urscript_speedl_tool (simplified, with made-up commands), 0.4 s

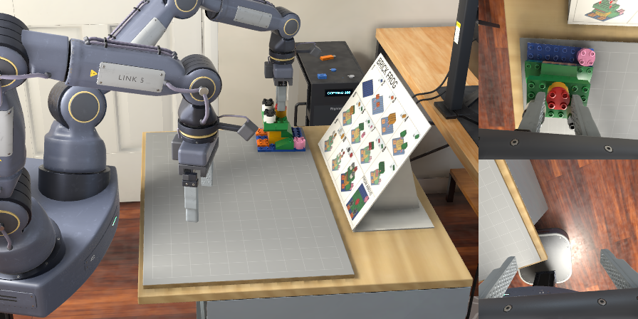R -64 744 1194, 0 100 0, -17 0 -99, 110. L 117 905 1927, 0 100 -1, 5 -1 -100, 34. Base. Camera 1031, 0 49 87, 100 -1 0

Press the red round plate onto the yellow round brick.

right: speedl(in_tool([0.000, -0.001, 0.000, 0.00, 0.00, 0.00]), a=5)
right: rq_move(0)
left: speedl(in_tool([-0.001, -0.012, -0.055, 0.02, 0.00, 0.00]), a=5)
left: rq_move(84)
set_base([0.000, 0.000, 0.000])
